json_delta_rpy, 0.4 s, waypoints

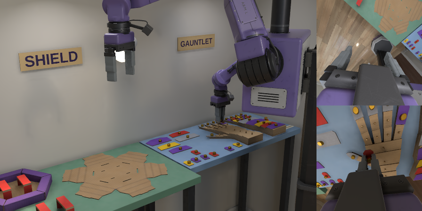R 371 -429 85, 0 0 -100, -48 -88 0, 14. L 445 382 467, 0 0 -100, 0 -100 0, 94. Base. Camera -135 1314 687, 42 -86 -28, -90 -44 -2

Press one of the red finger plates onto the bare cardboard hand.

{"right": {"position": {"x": 36.0, "y": -94.7, "z": -21.4}, "rotation": {"roll": -0.4, "pitch": -0.1, "yaw": -1.9}, "grip": 0.10}, "left": {"position": {"x": 0.2, "y": 0.4, "z": -0.2}}, "base": {"forward": 0.4, "left": 0.0, "turn_left": 0.0}}
